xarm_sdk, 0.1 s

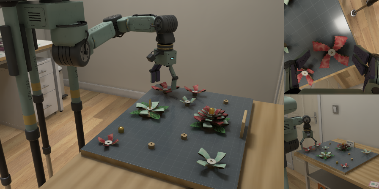R 528 196 60, 0 0 -100, -87 50 0, 106. Base. Camera 874 -784 449, -38 84 -39, 91 41 0
arm.set_servo_cartesian([528.4, 196.4, 60.4, -179.8, 0.0, -119.8])
arm.set_gripper_position(749)
base.move(0.0, 0.0, 0.0)

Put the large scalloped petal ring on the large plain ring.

arm.set_servo_cartesian([529.4, 198.0, 53.2, -179.7, 0.1, -120.1])
base.move(-0.1, 0.0, 0.0)
